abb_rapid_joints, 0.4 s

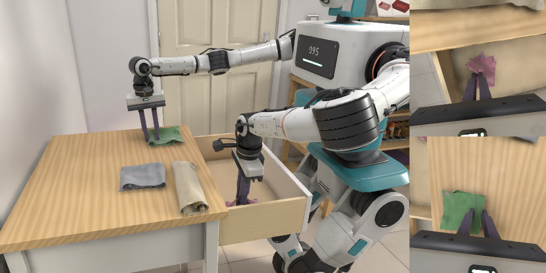R joints 75 19 -64 44 -113 99 -69, 606 -238 815, -9 0 -100, 100 -1 -9, 27. L joints 85 32 -112 114 76 -60 84, 365 77 730, 0 -15 -99, 0 -99 15, 8. Torso joints 304. Base. Camera 636 778 1270, -20 -89 -41, -98 22 0
T_ROB_R: MoveAbsJ [75.1,19.2,-63.8,43.9,-113.4,98.6,-68.5], vmax, fine, tool0;
T_ROB_R: g_MoveTo 27.0;
T_ROB_L: MoveAbsJ [85.1,32.4,-112.5,113.5,76.5,-60.2,84.5], vmax, fine, tool0;
T_ROB_L: g_MoveTo 8.1;
Set_torso [304.3];
Set_base [0.0,0.0,0.0];

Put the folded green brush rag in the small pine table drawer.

T_ROB_R: MoveAbsJ [74.9,19.6,-63.7,44.8,-113.4,98.8,-68.1], vmax, fine, tool0;
T_ROB_R: g_MoveTo 21.0;
T_ROB_L: MoveAbsJ [83.6,32.0,-114.8,111.8,73.8,-61.5,84.6], vmax, fine, tool0;
T_ROB_L: g_MoveTo 6.7;
Set_base [0.1,0.0,0.0];
